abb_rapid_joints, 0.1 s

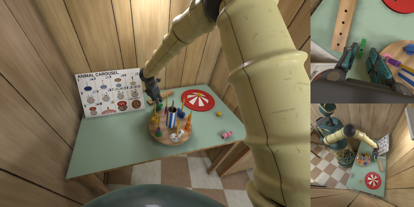R joints 129 -7 27 94 -52 -45 -66, 785 24 104, 19 -24 -95, -78 -62 0, 36. Torso joints 580. Base. Head 3 43. Camera 134 5 674, 73 3 -68, 5 -100 0
MoveAbsJ [129.4,-6.9,27.4,93.9,-51.6,-45.0,-65.9], vmax, fine, tool0;
g_MoveTo 35.6;
Set_torso [580.2];
Set_base [0.0,0.0,0.0];
Set_head [2.7,42.9];

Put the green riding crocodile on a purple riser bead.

MoveAbsJ [129.3,-7.3,27.0,94.2,-52.0,-44.1,-65.2], vmax, fine, tool0;
Set_base [-0.1,0.0,0.0];
Set_head [2.8,43.0];
